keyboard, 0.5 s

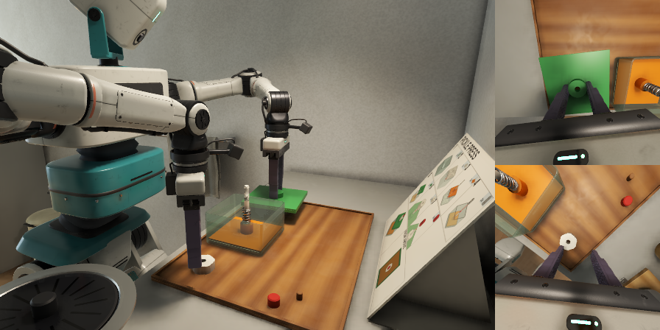R -104 324 560, 0 100 0, 14 0 -99, 68. L 83 321 887, 0 100 0, -33 0 -94, 43. Base. Camera 390, 0 26 97, 100 0 0

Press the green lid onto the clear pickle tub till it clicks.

L> a28 r84 s50 e2 x10
